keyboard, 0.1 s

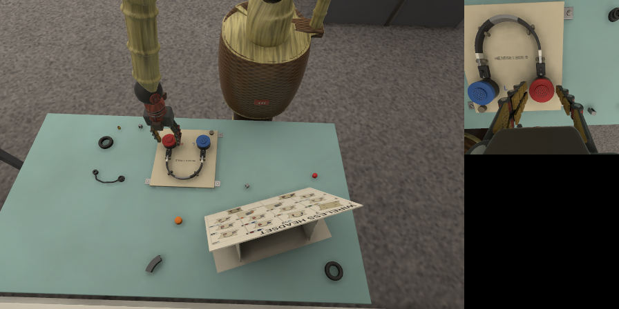R -241 833 508, 0 100 0, -100 0 2, 66. Base. Camera 887, 2 88 47, 100 -2 0

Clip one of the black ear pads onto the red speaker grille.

> d1 r9
